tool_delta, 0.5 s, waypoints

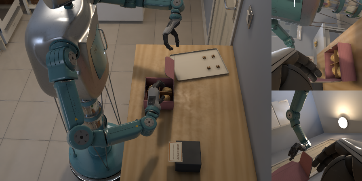R 64 1090 924, 50 52 69, -12 -75 65, 36, tips 15 21 124, 21 73 125, 4 72 125. L 146 1117 1265, 30 78 -55, 77 14 62, 35, tips 15 -22 124, 21 -72 125, 5 -72 125. Base. Camera 1309, -4 76 65, 100 5 0

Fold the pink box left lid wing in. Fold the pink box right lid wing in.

R484462505512511458501t500499500i500500500m500500500 L498493510500499501500t500500500i500501500m500500500 B500500500
